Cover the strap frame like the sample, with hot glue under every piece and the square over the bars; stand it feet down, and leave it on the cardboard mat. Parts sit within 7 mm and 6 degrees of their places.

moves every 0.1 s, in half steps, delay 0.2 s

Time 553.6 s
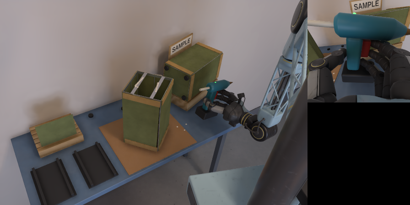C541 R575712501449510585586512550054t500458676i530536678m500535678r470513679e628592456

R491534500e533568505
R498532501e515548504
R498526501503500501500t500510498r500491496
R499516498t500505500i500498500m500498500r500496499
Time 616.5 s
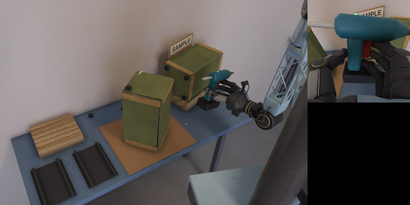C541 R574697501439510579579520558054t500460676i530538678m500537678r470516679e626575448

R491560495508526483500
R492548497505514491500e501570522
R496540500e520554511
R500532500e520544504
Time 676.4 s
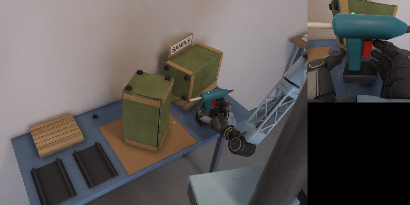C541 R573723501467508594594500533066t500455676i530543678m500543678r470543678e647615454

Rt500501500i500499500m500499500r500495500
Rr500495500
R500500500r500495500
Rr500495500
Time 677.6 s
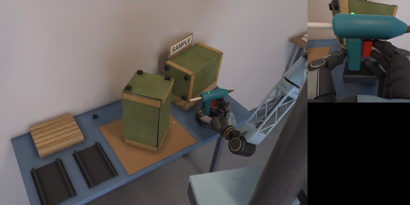C541 R573723501467508594594500533060t500457676i530540679m500541678r470525678e647615454

Rr500495500
Rr500495500
Rr500495500
Rr500495500
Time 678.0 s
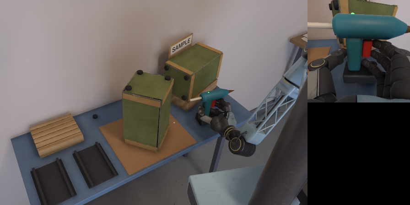C541 R573723501467508594594500533060t500457676i530540679m500541678r470520678e647615454

Rr500495500
Rt500504499i500497499m500498499r500499499
Rt500508498i500495499m500496499r500498498
Rt500512498i500494499m500494499r500496498
Rt500511498
Rr500495498
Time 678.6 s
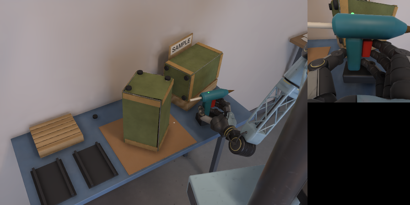C541 R573723501467508594594500533058t500458676i530539678m500540678r470516678e647615454

Rr500494498
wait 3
R502500499
hold
hold
R502500499
hold
hold
R500486500
R502470499500496500500
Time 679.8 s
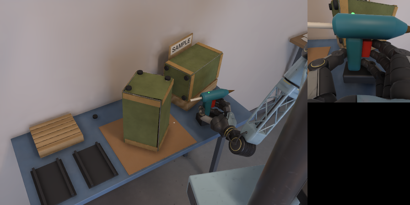C541 R573723501467508594594500533056t500459676i530538678m500539678r470516678e648615454

R504460498505476502500e495442489
R509458496508454503500e498430481
R515460493503444503500e506422473
R521458488499442503500e507420471
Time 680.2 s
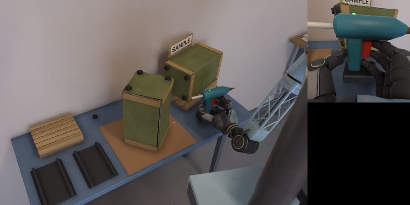C541 R573718501461507592592501540056t500459676i530539678m500538678r470516678e647608452

R523454479492440501500
R524450471484440498500
R524438461476444495500e485396456
R518428452468448492500e471390451
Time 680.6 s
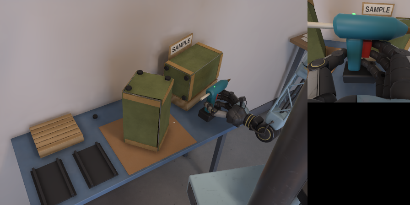C541 R576709497426506567568503574056t500460676i530539678m500538678r470516678e648591447

R508416446462456493500e475388441
R496410443457462493500e465390441
R484404439453470493500e462396436
R468402440451474494500e453402436
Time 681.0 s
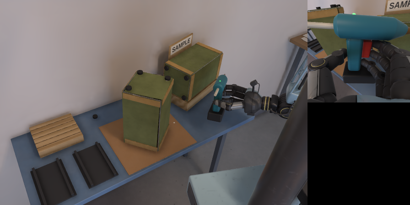C541 R579695487408520533537521591056t500460676i530539678m500538678r470516678e644569436

R457398438452480495500
R444398440451484498500
R432402443451488498500
R425406446452492500500
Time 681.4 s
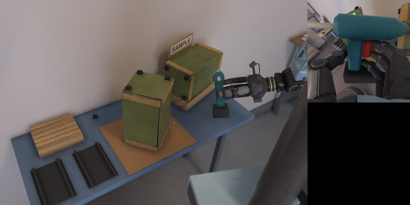C541 R572673472405532504522554581055t500460675i530539678m500539678r470517678e629543420

R420410449452494502500i500495499r500492497
R414414451453496504500
R407420454454498505500
R403426456455502507500
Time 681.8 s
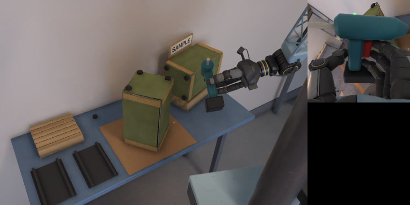C541 R558656461406532489519577561055t500461675i530539678m500539678r470517678e618533411

R400434459456504509500
R395440462457506511500
R395450466457508513500
R403462469461510515500
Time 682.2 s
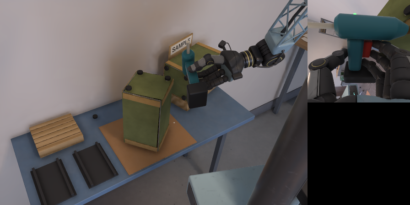C541 R537640451405523481516593532054t500461675i530539678m500539678r470518678e607525403

R419478475465512516500
R435494483469516518500
R458504490476514515500
R485504496488508508500
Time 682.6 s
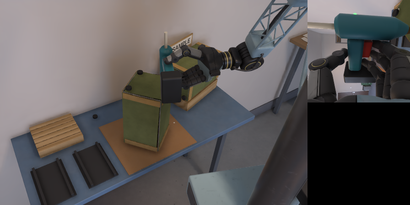C541 R516631445402509482508600503054t500461675i530539678m500539678r470518678e601524402

R500500500t500507499r500490496
hold
hold
hold
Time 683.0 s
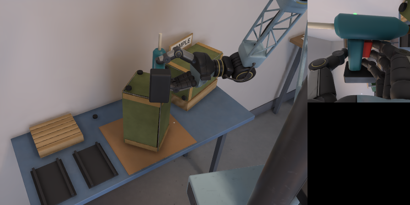C541 R510632443401501488502600492054t500461675i530539678m500539678r470518678e600527407

R503510501498500501500t500510498i500493499m500494499r500489496
R504520505t500518495i500488498m500489498r500485494
R510516522t500524493i500485497m500486497r500482493
R515504533r500481492
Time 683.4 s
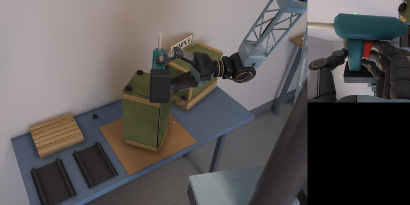C541 R510633443401500488501600491054t500461675i530539678m500539678r470518678e601527408

R512498526t500524493i500486497m500487497r500477491
Rm500489498
hold
R499498498i500489498r500476490
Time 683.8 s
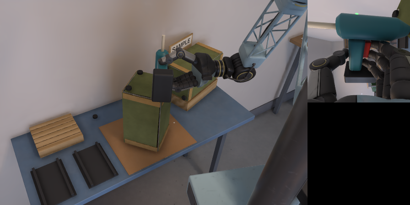C541 R512635449401500488501600491047t500464675i530535677m500534677r470519678e602530412

hold
hold
R499496498t500520494i500490498m500492498r500481493
R500492500t500516496i500493499m500494499r500483494
R500478500t500513497i500494499m500496499r500484495
